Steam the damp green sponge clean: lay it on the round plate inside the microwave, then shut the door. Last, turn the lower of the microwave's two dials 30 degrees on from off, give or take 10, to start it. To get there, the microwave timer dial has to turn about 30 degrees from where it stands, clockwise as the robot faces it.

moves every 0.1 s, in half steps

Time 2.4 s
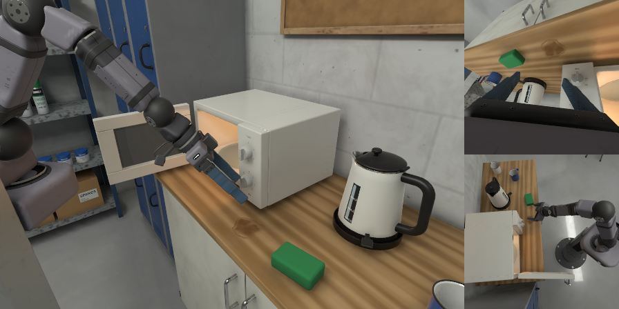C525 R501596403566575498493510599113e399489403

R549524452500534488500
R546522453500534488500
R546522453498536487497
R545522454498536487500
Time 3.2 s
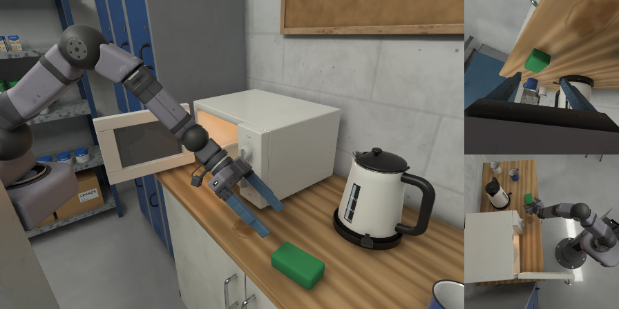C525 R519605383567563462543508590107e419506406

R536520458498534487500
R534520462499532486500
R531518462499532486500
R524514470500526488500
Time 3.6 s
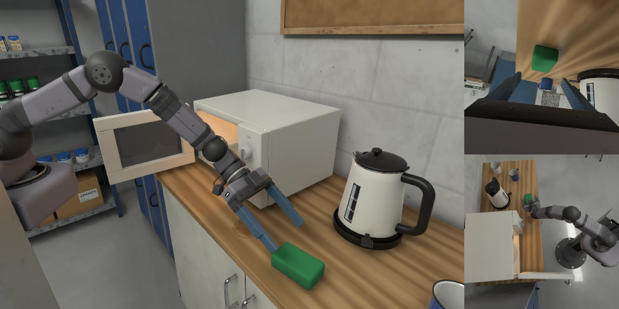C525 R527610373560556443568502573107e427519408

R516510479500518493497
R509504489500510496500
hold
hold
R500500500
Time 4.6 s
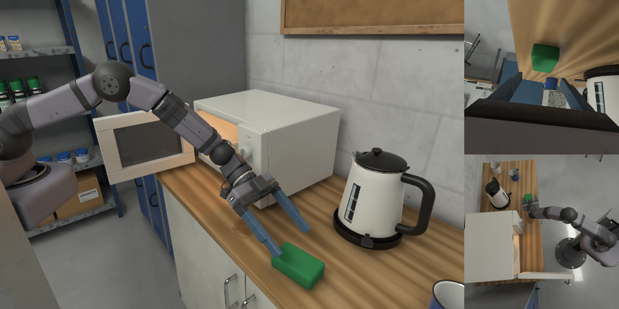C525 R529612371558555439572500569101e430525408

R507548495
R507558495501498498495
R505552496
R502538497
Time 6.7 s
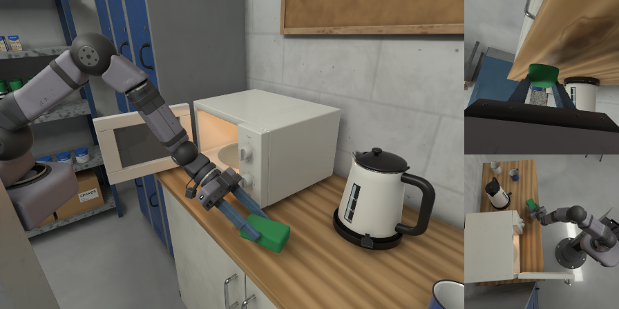C525 R510613386571557458551500586052e421510410

R414494568502470504500
R416496569502470504500
R420494574501468503500
R423494580501466503500
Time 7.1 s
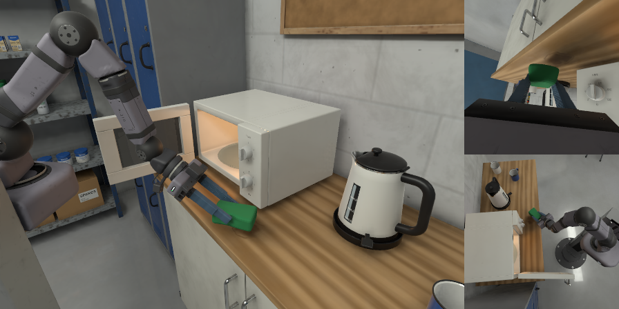C525 R492611402578559477529500596052e412499412

R431494587501466503500
R442494596500464500500
R454496603500464500500
R465496609500464500500
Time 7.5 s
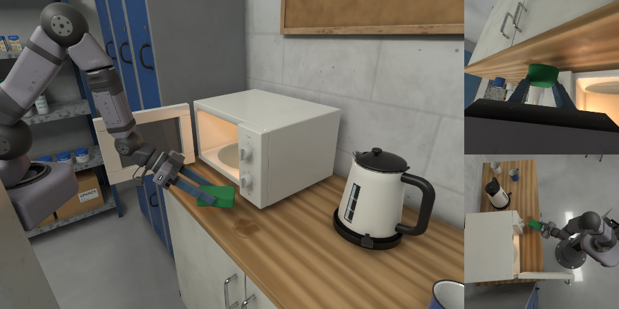C525 R481610421581559495506500600052e405495417

R476494613501462498500
R482494615502464497500
R488494616502464497500
R493494616501464498500
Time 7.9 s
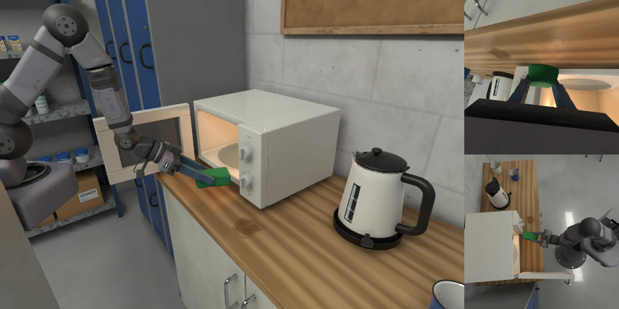C525 R477609449580557520475500597052e402495424

R498494615501464498500
R498494615502466497500
R500496608502468497500
R502496600502470497500
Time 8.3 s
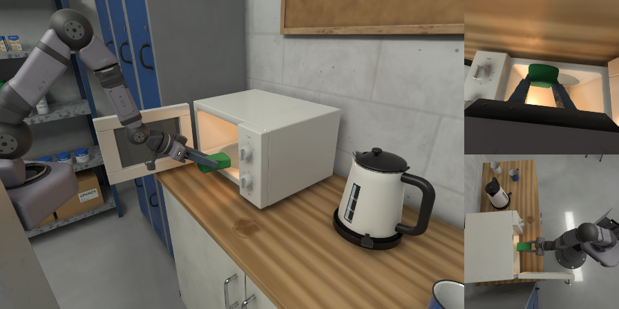C525 R477608471574555537454501589052e402497429

R503496578503476499500
R503496550503484499500
R500496523
R499500506500498500500
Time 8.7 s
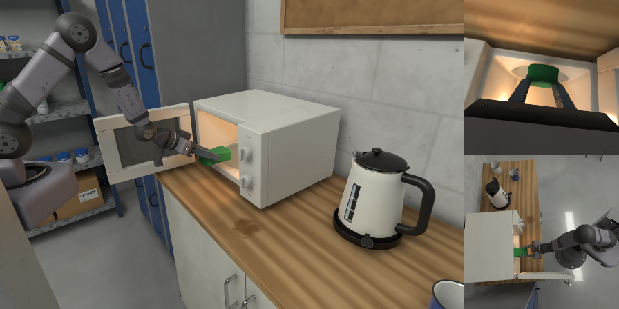C525 R477607484570554547444500583052e403499432

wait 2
R500500500
hold
R509500505
R523500516502498501500
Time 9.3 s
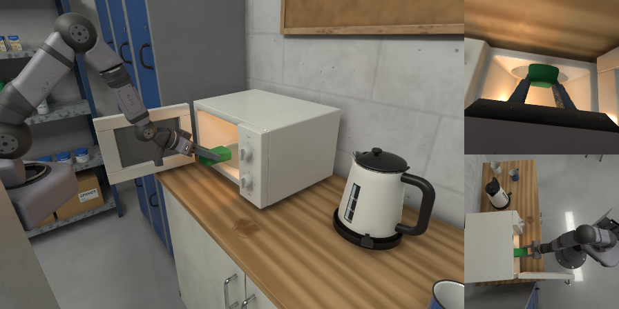C525 R478607484570554547444501583052e403499432

R545502530
R566506545
R580510553
R585512556
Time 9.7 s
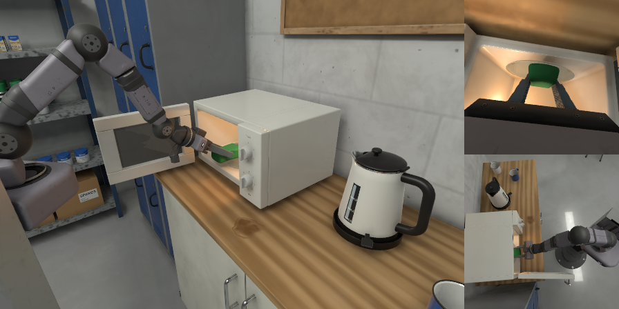C525 R491608493569554548443500582052e408506435

R584512555
R577514554
R563516543
R543518529
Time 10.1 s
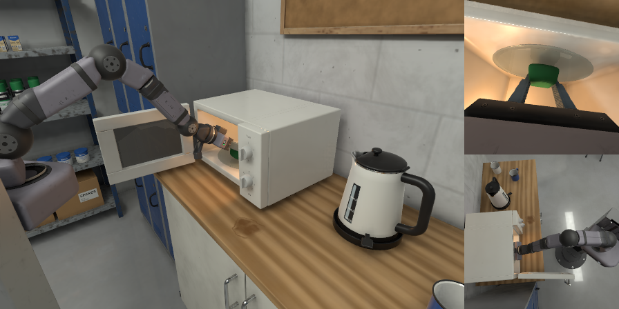C525 R508611504569555548443500582052e415518439

R523516516
R508512507
R502508501500502500537
hold
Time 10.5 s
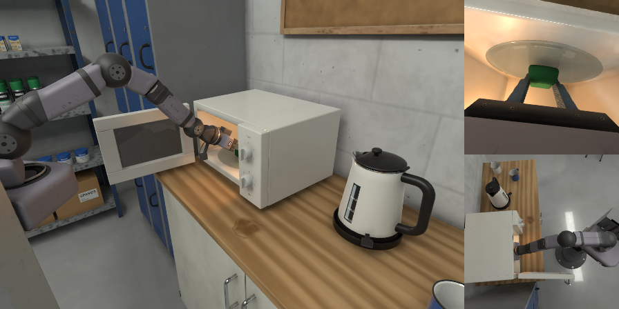C525 R511613506569554548443500582056e417522441

hold
hold
hold
hold
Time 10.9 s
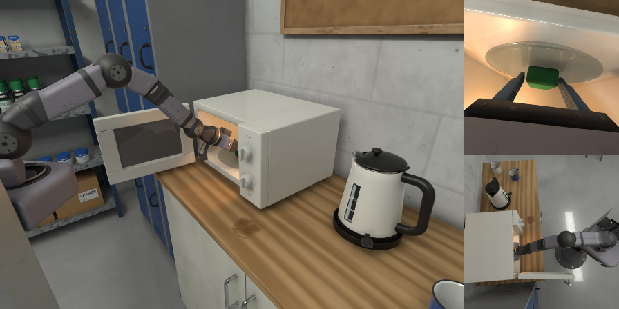C525 R511614506569554548444500583089e417523441

hold
R484498491499500502500
R468496479495498504500
R450488467494498506500
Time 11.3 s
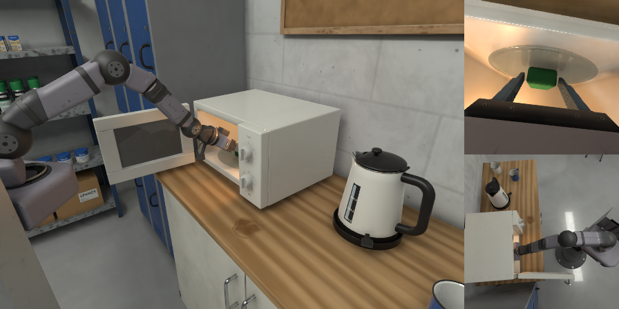C525 R508613504568556547443500582089e416519440

R434480455493498508500
R423468453493498508500
R421456457491496508497
R421444461489492507497
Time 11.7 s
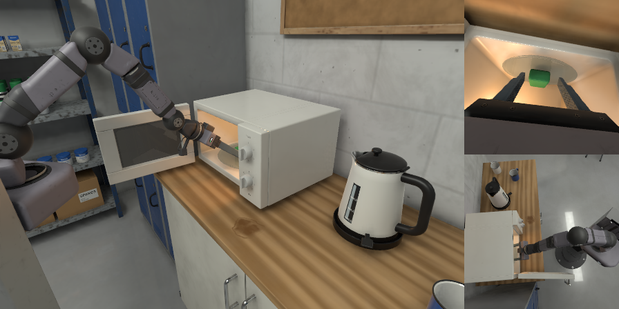C525 R494608496565561546442501581088e407504434

R427436467490492506500
R431430476490490506500
R435424485490488506493
R436418491488488505500
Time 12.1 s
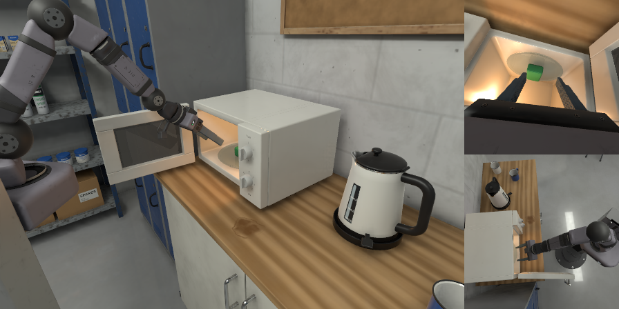C525 R476591489558568545435505576079e392489425

R438418496488488505492
R436420502489488503500
R433422508489488503490
R430426513486488504500
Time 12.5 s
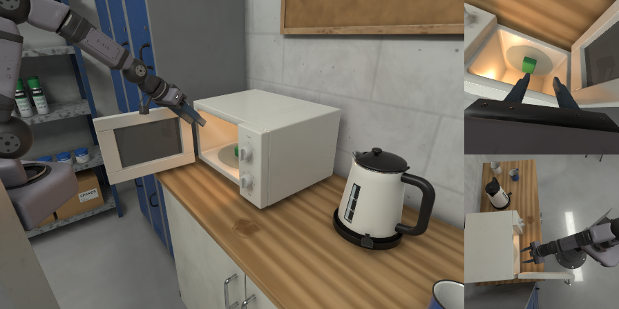C525 R462573489553573544429509570061e376481415

R425428517485488505487
R421434521484488507500
R414444524482488508488
R410456531481488510500
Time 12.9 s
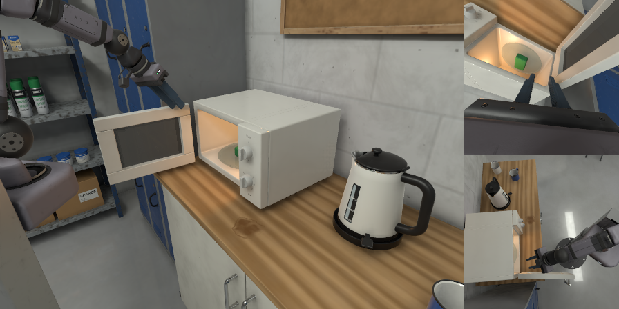C525 R445559493546580539423514562036e367479409

R406468535480488511490
R405482537478490510500
R402496538475492511493
R402514533472494512500
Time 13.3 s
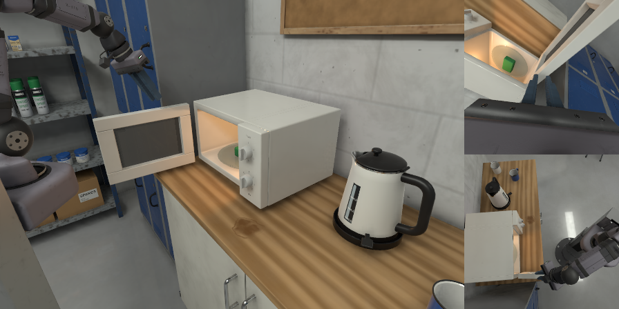C525 R424555501537589528417518554019e366479413

R403526527470496512496
R414538513468500511500
R427546499467502509500
R442550485469504505500
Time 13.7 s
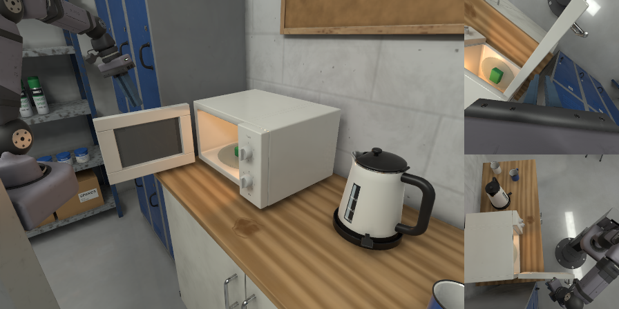C525 R405563504529595506415523548015e367483427

R454548476470506504500
R470536476477506503500
R485522482486504501500
R495512488
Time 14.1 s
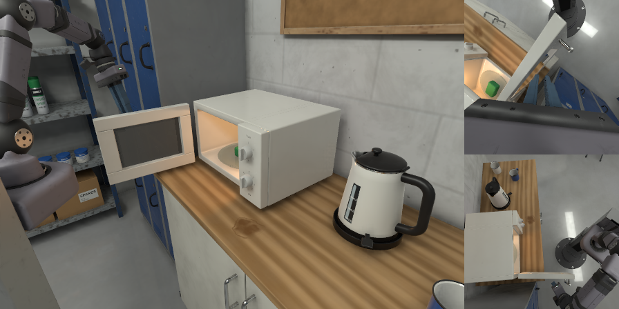C525 R397571499528595488417530547015e366486435

R498504496499500502500
hold
hold
R510498487497504501500
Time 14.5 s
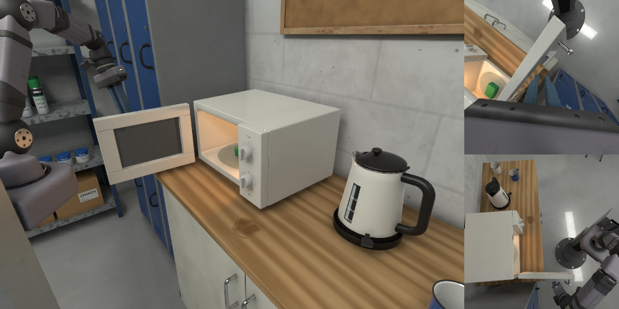C525 R397572499527595487417530547015e366486435

R521498471
R535500451501500498500
R550500434504496493500
R557498422507494492500
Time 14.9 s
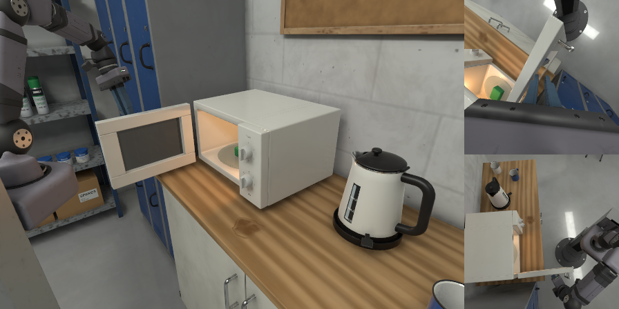C525 R404572489529595488418531547015e367483427

R560498417509496492500
R564500417513498489500
R568500419514502487500
R571498421516506488500
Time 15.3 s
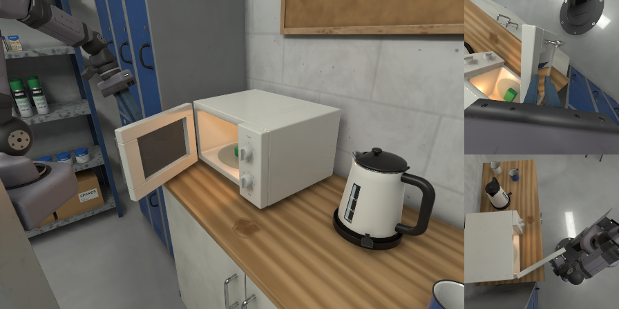C525 R418572471536593497419533549015e364478408

R575498426517508487500
R583500432515512486500
R588500440513514485500
R596500449513514485500
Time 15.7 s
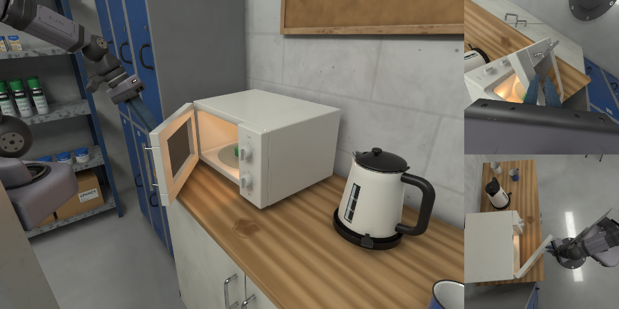C525 R436571455546589505427534560015e358478398

R601500457514514483500
R606500469513512482500
R609500482512508484500
R610500497513504485500
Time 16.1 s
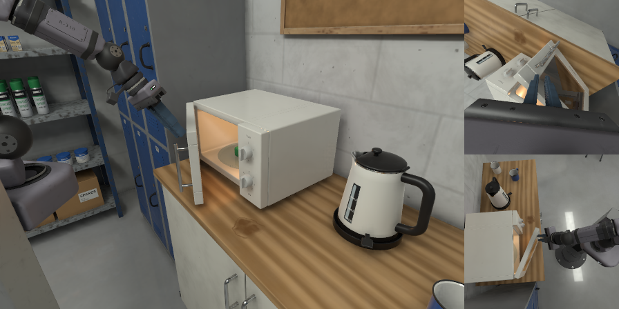C525 R456572447555583509436535568015e363478403

R609500508514500483500
R598500515513496482500
R584498523512494484500
R569498528510494487500
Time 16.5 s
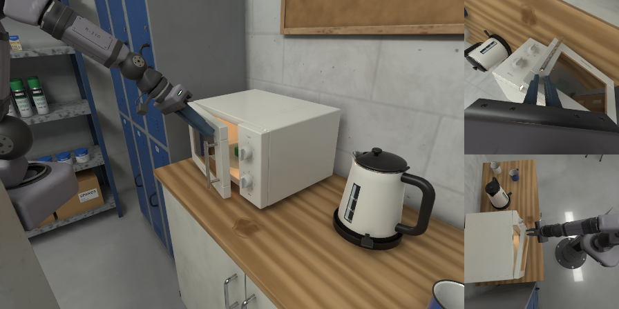C525 R480572449565573519439536571015e375480408

R557498529508494491500
R546498524506496494500
R539498520503498495500
R535498520
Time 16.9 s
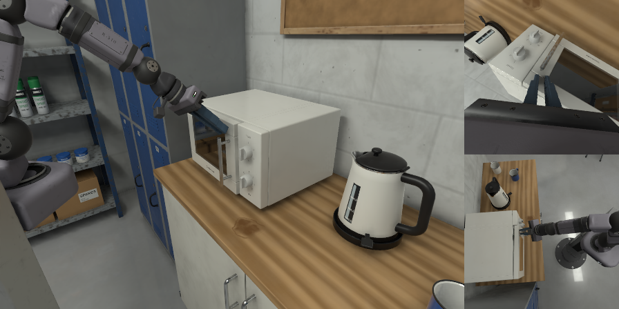C525 R489572454568570523439536571015e383482411

R541498526502498497500
R539498525
hold
hold
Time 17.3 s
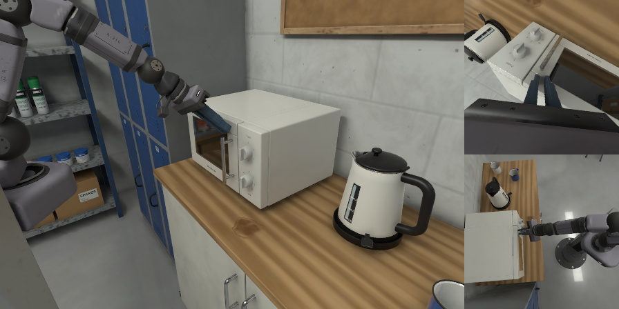C525 R491572455568570523439536571014e385483412

R501494503
R476490486504498498510
R453494461508500498500
R444502440512502495518
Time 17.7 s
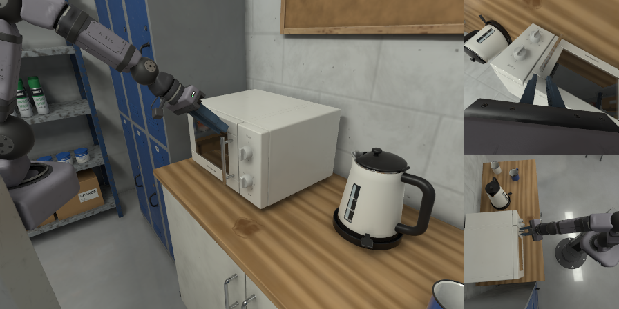C525 R488571453569568524439536571024e378481409

R467526430514504496500
R495552428514506499515
R515568435516508500500
R524570442518508501508
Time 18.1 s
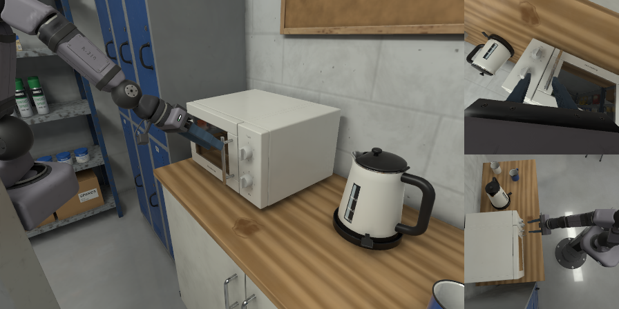C525 R483580436572563530444528578057e380481405

R531574451522506499500
R538576466524504495500
R548574489523500492500
R557568510523496492500
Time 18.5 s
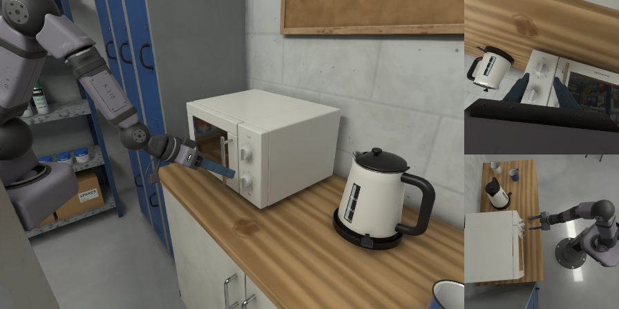C525 R492597428574555538446516583065e402491401

R558556524517494491500
R553540528511496493496
R541528528506498494500
R529518521502500497500
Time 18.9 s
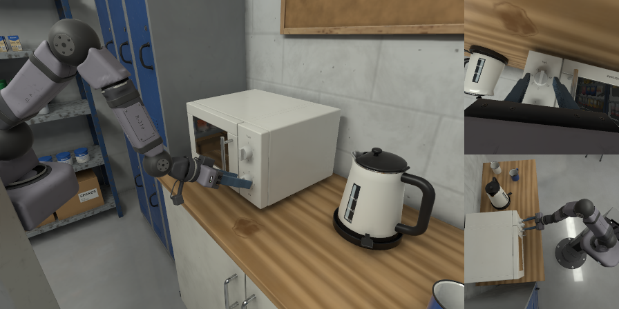C525 R502606433575548545444510582061e418504401

R515508511
hold
hold
R500500500
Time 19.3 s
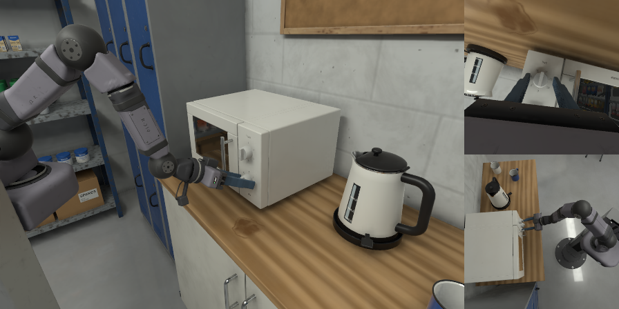C525 R505608435576547546444511582061e419506402

hold
R501500498500500500497
R502498497
R503496495500500500464
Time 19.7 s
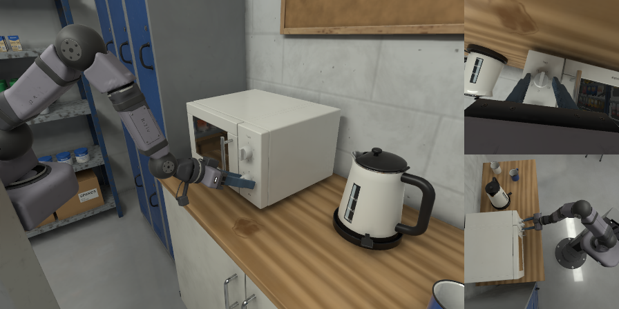C525 R505608435576547546444511582043e419506402

hold
hold
hold
R500500500505500503500
R500500500510500506500
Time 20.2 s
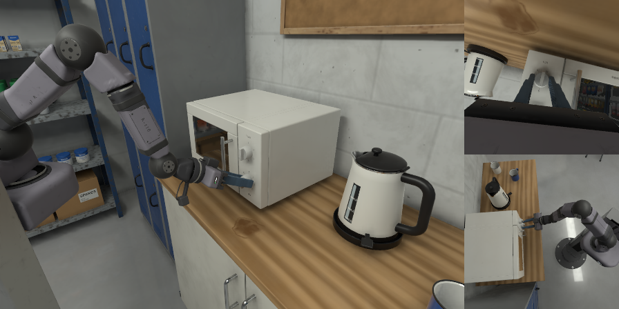C525 R506608434575547546444509582038e419506401

R500500500518500513500
R500500500525500517500
R500500500528500519500
R500500500529500521500
